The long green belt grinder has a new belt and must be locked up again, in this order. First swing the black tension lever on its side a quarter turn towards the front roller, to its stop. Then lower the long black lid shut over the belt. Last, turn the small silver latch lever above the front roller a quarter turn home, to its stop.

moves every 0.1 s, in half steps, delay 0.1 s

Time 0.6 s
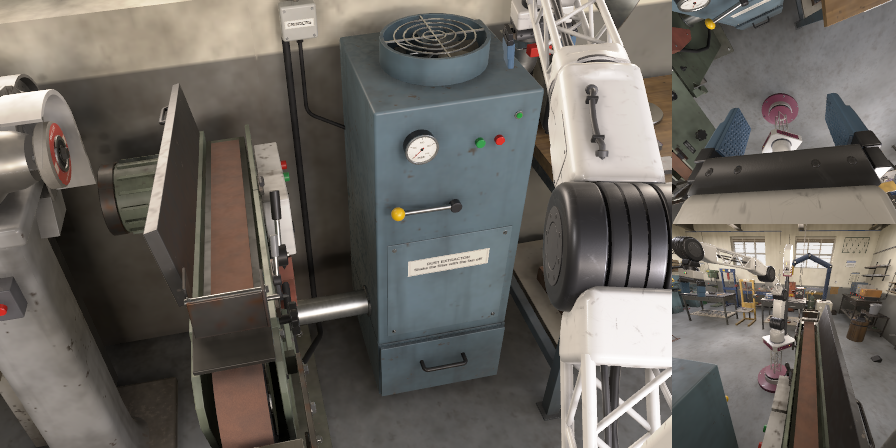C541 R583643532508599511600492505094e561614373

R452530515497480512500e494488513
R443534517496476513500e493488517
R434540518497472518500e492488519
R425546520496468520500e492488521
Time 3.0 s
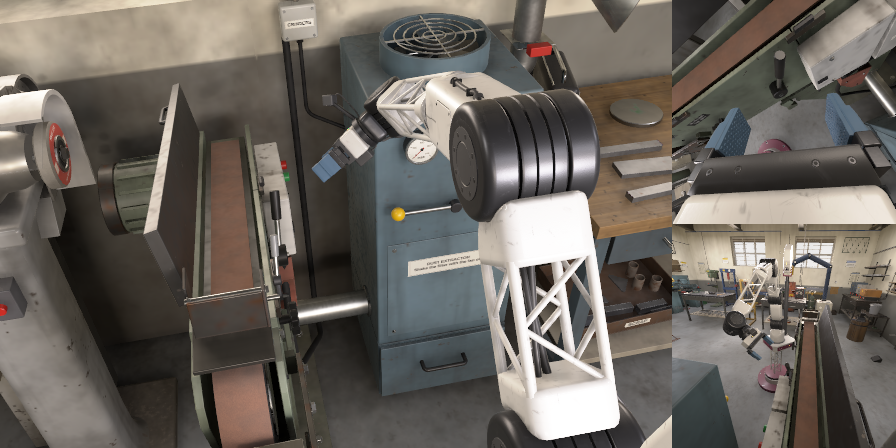C541 R478702533422562488514535593094e541604400

R469520491505496510500
R477514493504498507500
R485508494503498505500
R492504498
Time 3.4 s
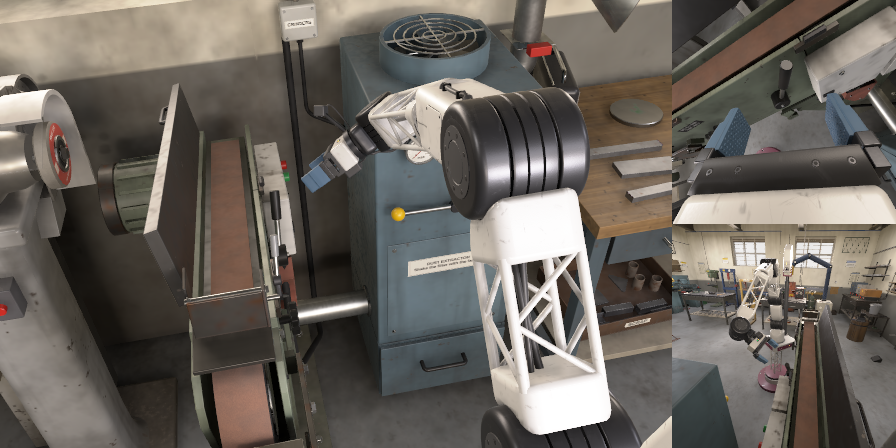C541 R473705532419558489510533594094e540604401

R498502499
hold
hold
R488510499500500500460
R476520497500500500460
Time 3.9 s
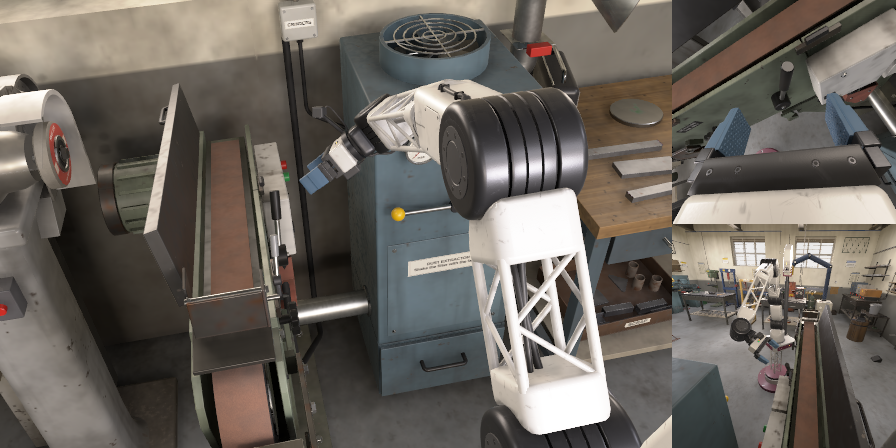C541 R472705531419557488510533594094e539604401

R468526497498500499460
R466526496
R464526496500500500471
R464528496
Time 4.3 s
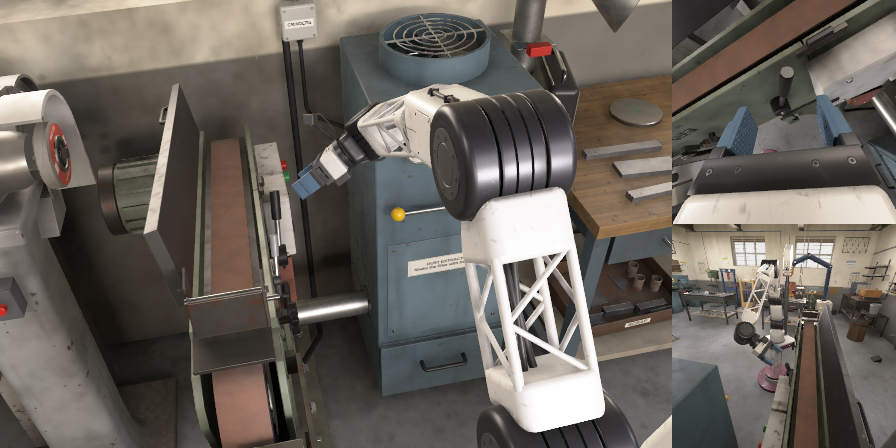C541 R466711530419558488510533594059e536606403

R464526496
R464526496
R464522494
R469522493
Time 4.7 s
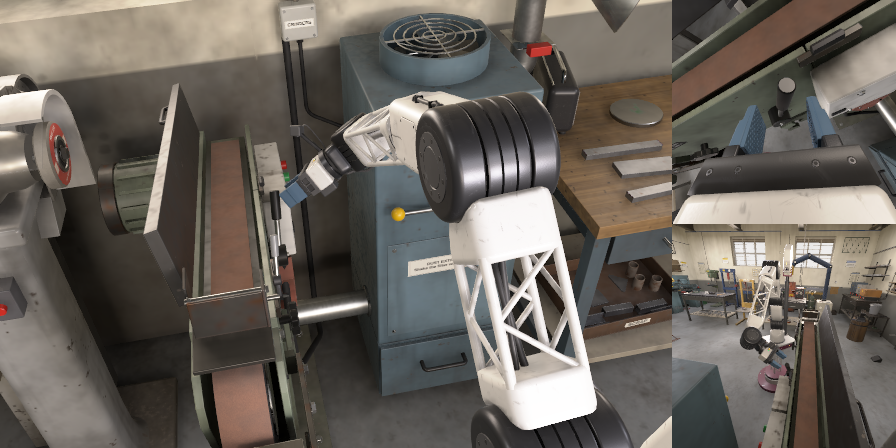C541 R458716530419558488510533594052e532608405

R474518490
R478512489
R485504487502500501500
R494498484504498501500
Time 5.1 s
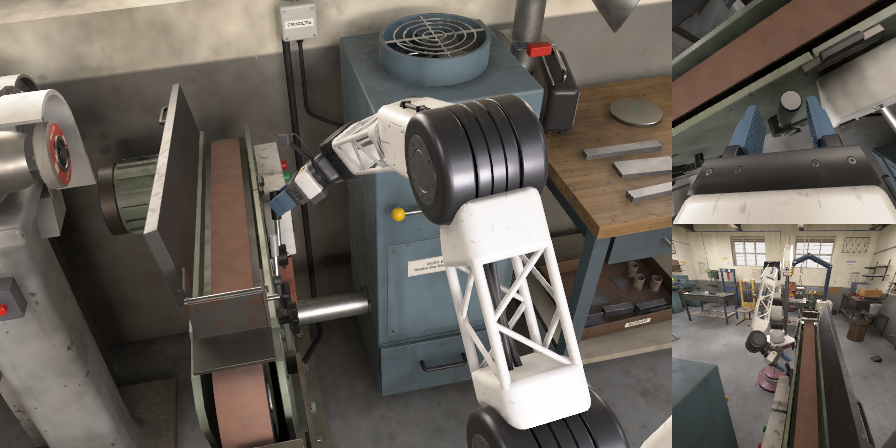C541 R453719528419557488510533594052e530609405

R500492477510494503500
R505488470518488503500
R506486460526482505500
R508486452532480505500
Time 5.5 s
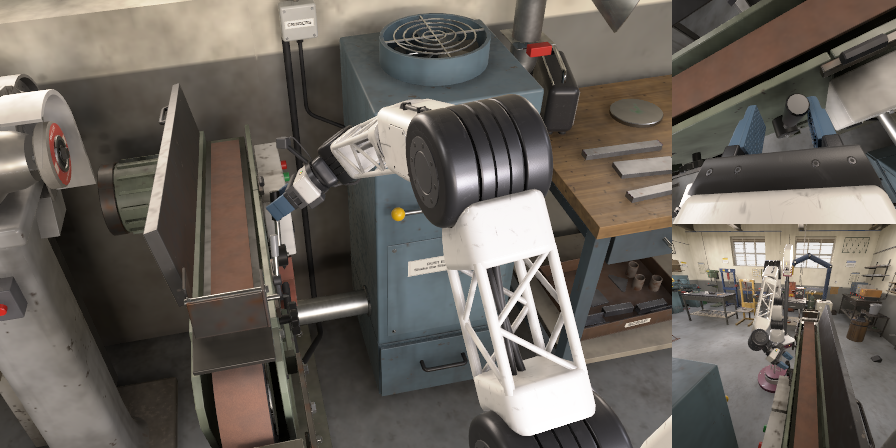C541 R453718524419557489505527596053e531607402

R510488447534478506500
R510494445534478506500
R510502447534478506500
R510506447534478506500
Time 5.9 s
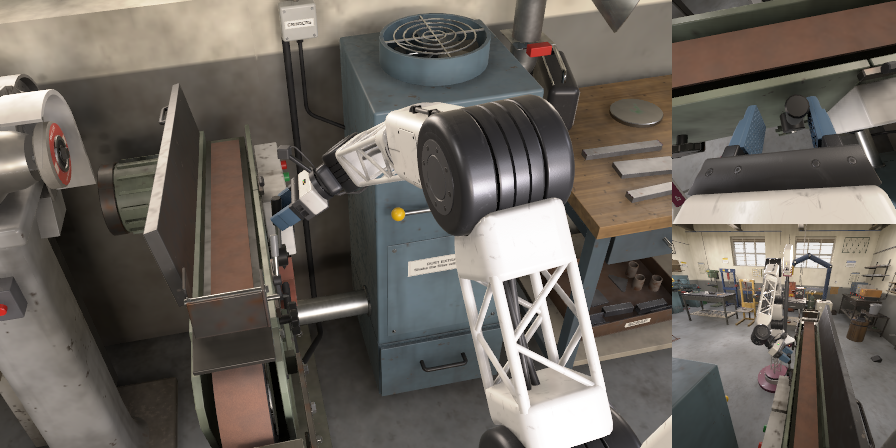C541 R455716512418556491489500599052e534601390

R509510448534476506500
R508516450534476506500
R510520453532478505500
R509526455532480503500
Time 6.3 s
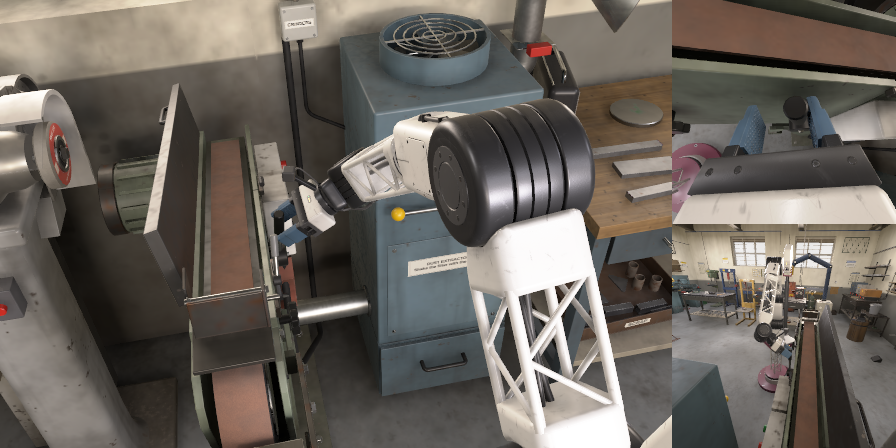C541 R457718502417554491474476594053e536599384

R508528459532480503500
R505532462532480505500
R503530468528482504500e499496498
R502528473524484503500
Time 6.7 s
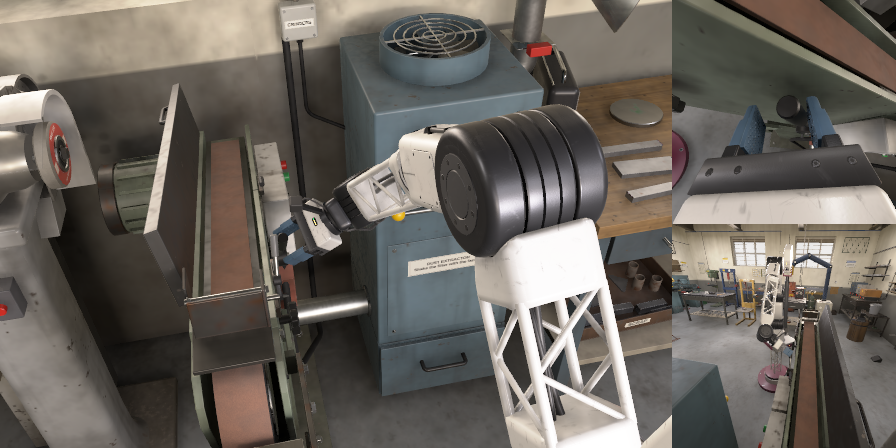C541 R459722495416554492465456583052e536599381

R502526480518488501500
R500520485514490502500
R500514492510492501500
R500510494508494500500
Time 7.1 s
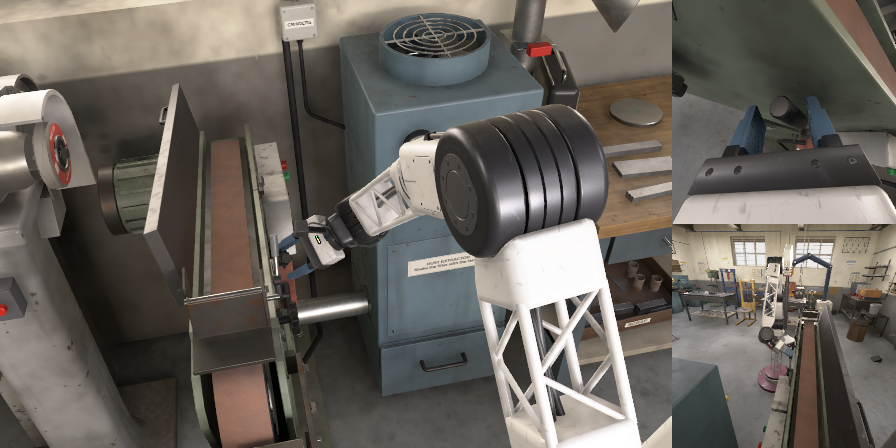C541 R459728490415553493458443571053e536599381

hold
hold
hold
R501500502494500500500
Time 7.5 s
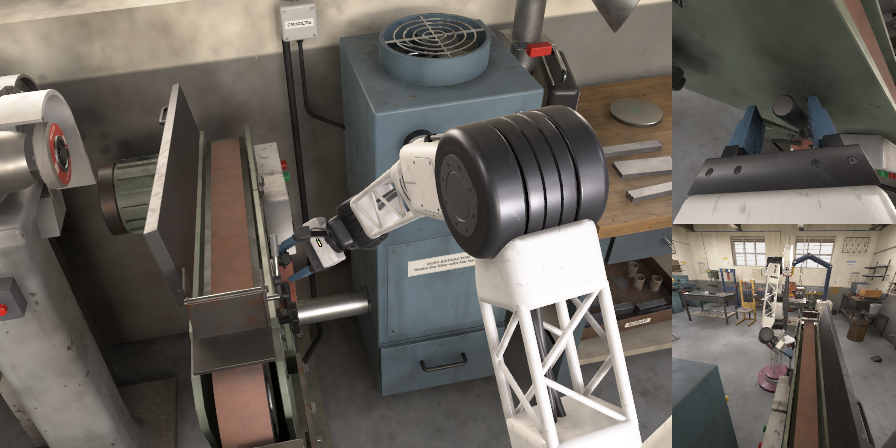C541 R460728490415553494458441568053e536599381

R507490510490502499500
R528472519
R545450524501498498500
R543420529512492493500
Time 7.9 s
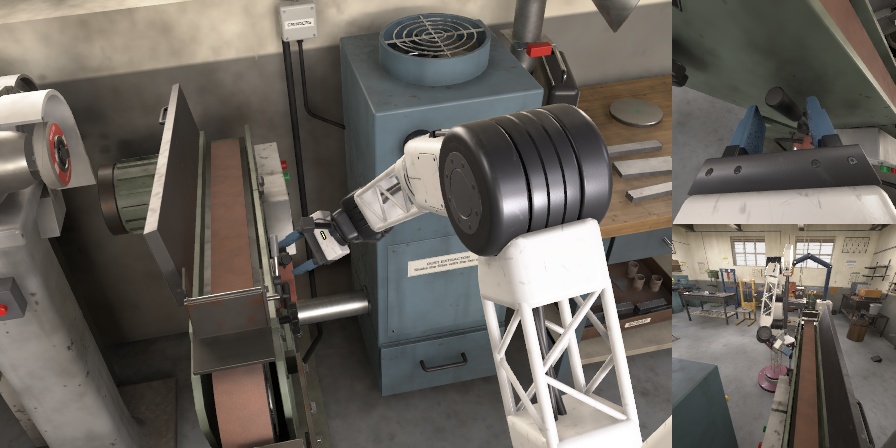C541 R465723493416553492458443570052e539598380

R525394535520484489500
R495378538527478487500
R468378538529476486500
R441384539532478484500
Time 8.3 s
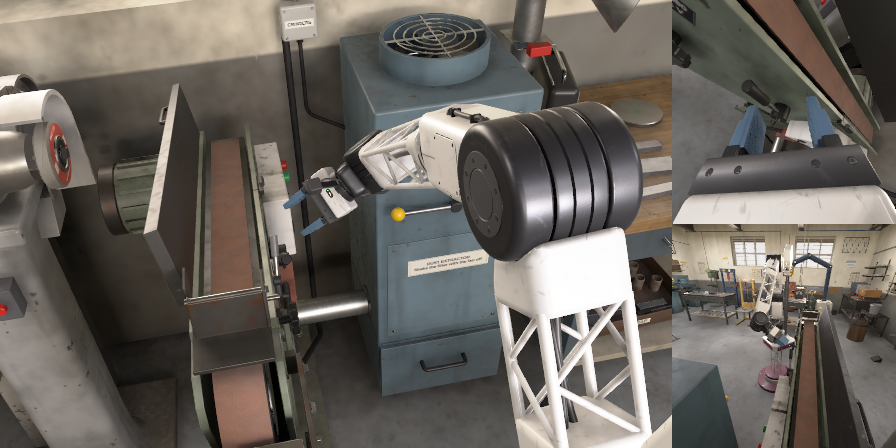C541 R465699501422562491444436553052e540593373

R422394539531478486500
R409404540531476486500
R399416539529476486500
R389424536531478486500
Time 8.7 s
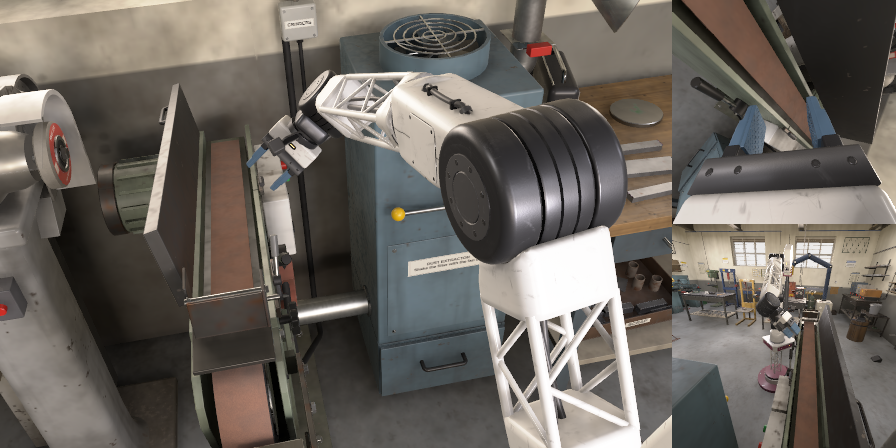C541 R447679509430571493430434528052e534593374

R384436533531478486500
R380448525529478488500
R380464519526480489500
R395478509519488493500
